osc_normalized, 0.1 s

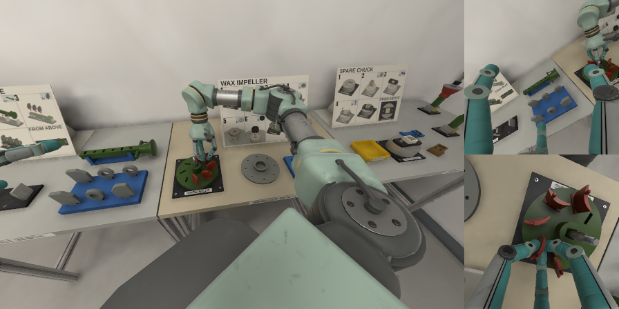R 490 -243 59, -25 15 -96, 66 75 -5, 5, tips 0 -11 147, 8 5 146, -9 5 145. L 465 124 349, 73 -56 -40, -61 -79 0, 142, tips 0 82 147, 71 -41 147, -71 -41 147. Base. Head -40 46. Camera 88 -51 518, 54 -45 -72, -64 -77 0

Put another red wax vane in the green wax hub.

[0.000, 0.000, 0.000, 0.000, 0.000, 0.000, 1.00, 0.000, 0.000, 0.000, 0.000, 0.000, 0.000, 0.000, 0.000, 0.000, 0.000, 0.000, 0.000, 0.000, 0.000, 0.000, -1.00, 0.000, 0.000, 0.000, 0.000, 0.000, 0.000, 0.000, 0.000, 0.000, 0.000, 0.000, 0.000, 0.000, 0.000]
